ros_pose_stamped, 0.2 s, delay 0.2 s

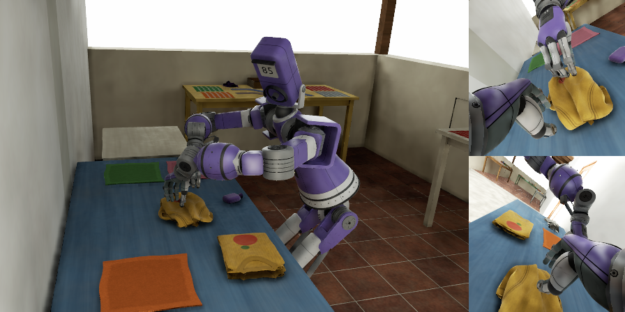R 455 46 936, 6 21 -98, 25 94 22, 35, tips 15 22 124, 21 72 126, 4 72 126, -13 72 122. L 539 143 916, 1 -3 -100, -30 95 -3, 36, tips 15 -22 125, 21 -72 125, 4 -72 125, -13 -73 122. Base. Camera 746 1500 1560, -27 -91 -32, -96 27 5
right_pose: {position: {x: 0.4548, y: 0.0464, z: 0.9359}, orientation: {x: 0.129, y: 0.986, z: 0.109, w: 0.014}}
right_gripper: {position: 0.0350}
right_thumb: {thumb_x: 0.0149, thumb_y: 0.0219, thumb_z: 0.1241}
right_index: {index_x: 0.0211, index_y: 0.0719, index_z: 0.1256}
right_middle: {middle_x: 0.0041, middle_y: 0.0719, middle_z: 0.1255}
right_ring: {ring_x: -0.0127, ring_y: 0.0721, ring_z: 0.1219}
left_pose: {position: {x: 0.5389, y: 0.1427, z: 0.9159}, orientation: {x: -0.152, y: 0.988, z: -0.015, w: 0.004}}
left_gripper: {position: 0.0355}
left_thumb: {thumb_x: 0.0146, thumb_y: -0.0218, thumb_z: 0.1246}
left_index: {index_x: 0.0213, index_y: -0.0722, index_z: 0.1254}
left_middle: {middle_x: 0.0037, middle_y: -0.0724, middle_z: 0.1255}
left_ring: {ring_x: -0.0130, ring_y: -0.0725, ring_z: 0.1215}
base: {forward: 0.0000, left: 0.0000, turn_left: 0.000}

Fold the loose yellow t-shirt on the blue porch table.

right_pose: {position: {x: 0.4397, y: 0.0928, z: 0.8914}, orientation: {x: 0.056, y: 0.998, z: 0.040, w: 0.001}}
right_thumb: {thumb_x: 0.0151, thumb_y: 0.0216, thumb_z: 0.1241}
right_index: {index_x: 0.0211, index_y: 0.0722, index_z: 0.1255}
right_middle: {middle_x: 0.0042, middle_y: 0.0713, middle_z: 0.1255}
right_ring: {ring_x: -0.0126, ring_y: 0.0722, ring_z: 0.1219}
left_pose: {position: {x: 0.5351, y: 0.1406, z: 0.8910}, orientation: {x: -0.068, y: 0.997, z: -0.028, w: 0.002}}
left_gripper: {position: 0.0354}
left_thumb: {thumb_x: 0.0147, thumb_y: -0.0215, thumb_z: 0.1246}
left_index: {index_x: 0.0213, index_y: -0.0723, index_z: 0.1253}
left_middle: {middle_x: 0.0037, middle_y: -0.0725, middle_z: 0.1254}
left_ring: {ring_x: -0.0130, ring_y: -0.0726, ring_z: 0.1215}
